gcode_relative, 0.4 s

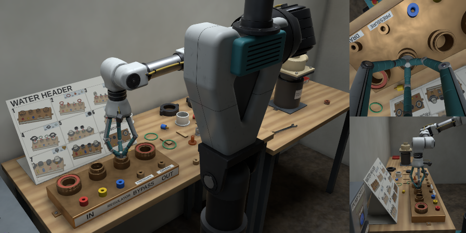R 457 20 99, -2 2 -100, 86 51 -1, 8, tips 0 -11 199, 8 5 199, -10 5 199. Base. Camera -439 560 787, 67 -58 -47, -65 -76 1

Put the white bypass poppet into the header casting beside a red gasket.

G91 G1 X0.5 Y0.0 Z0.3 A0.0 B0.0 C0.0 S0.0
M100 (thumb) 0.0 -5.1 1.2
M100 (index) 6.8 3.9 3.0
M100 (middle) -6.3 3.7 2.2
